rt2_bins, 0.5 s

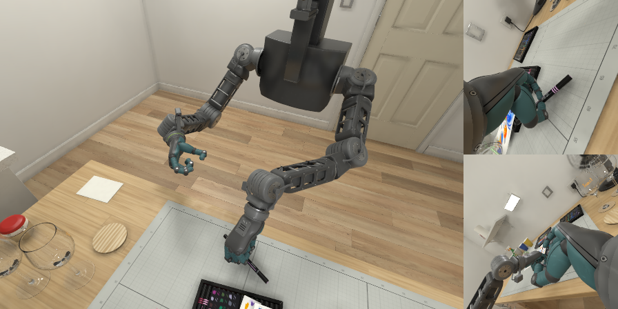R 656 -72 174, -3 99 -10, 100 4 3, 26, tips 16 18 107, 17 75 108, 6 44 74, -10 40 66. L 766 147 20, 11 31 -94, -94 33 -1, 1, tips 19 -33 107, 21 -54 109, 6 -45 63, -10 -43 56. Base. Camera 1024 237 653, -65 -36 -67, -51 86 3

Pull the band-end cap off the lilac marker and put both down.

0 139 135 133 128 128 128 186 128 128 128 128 128 128 128 128 128 128 128 128 127 127 152 66 134 140 255 128 130 129 128 127 129 128 128 128 128 128 128 128 128 128
